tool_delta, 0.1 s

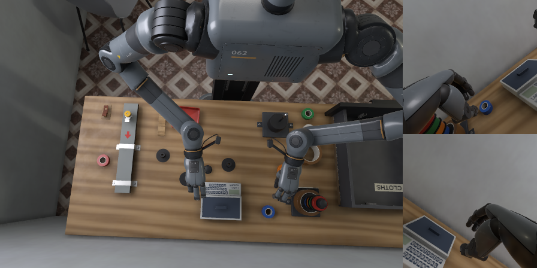R -3 979 21, 7 88 -47, -1 -47 -88, 40, tips 17 19 123, 26 75 124, 6 75 124, -13 40 67. L 280 993 13, -10 93 -37, 12 38 92, 23, tips 17 -27 123, 25 -66 124, 6 -66 124, -13 -40 67. Base. Camera 1129, 0 97 22, 100 0 0

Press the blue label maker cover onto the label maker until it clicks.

done
